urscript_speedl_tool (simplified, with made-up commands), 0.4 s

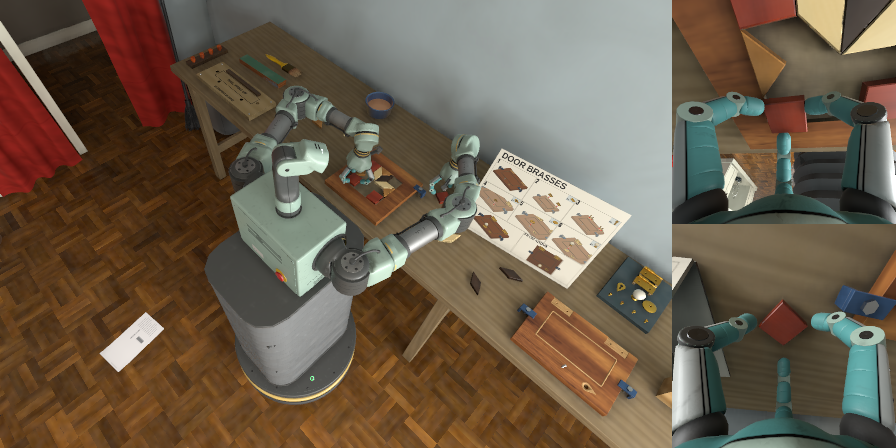R 464 1140 932, 0 100 0, -45 0 89, 70, tips 0 -42 146, 37 21 146, -37 21 146. L 119 1139 986, -9 99 5, 89 11 -44, 47, tips 0 32 137, 28 -16 135, -26 -15 135. Base. Camera 1995, 4 83 56, 100 -4 0

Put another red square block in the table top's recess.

right: speedl(in_tool([0.000, 0.000, 0.000, 0.00, 0.00, 0.00]), a=5)
right: rq_move(130)
right: set_thumb([0.000, 0.000, 0.000])
right: set_index([0.000, 0.000, 0.000])
right: set_middle([0.000, 0.000, 0.000])
left: speedl(in_tool([0.000, -0.002, 0.020, 0.00, 0.00, 0.00]), a=5)
left: rq_move(197)
left: set_thumb([0.000, 0.000, 0.000])
left: set_index([0.000, 0.000, 0.000])
left: set_middle([0.000, 0.000, 0.000])
set_base([0.000, 0.000, 0.000])
